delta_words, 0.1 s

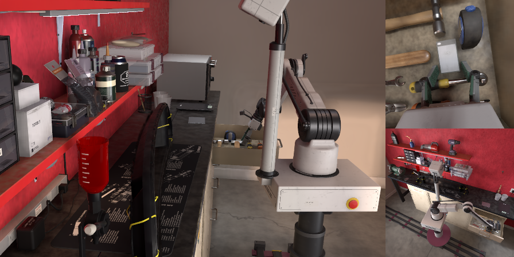R 324 773 2491, -44 90 4, 9 0 100, 59. Base. Camera 1528, 1 27 96, 100 -3 0

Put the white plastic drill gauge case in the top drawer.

R right 11 up 40 near 1 tipaway 0 close 1 B500500500
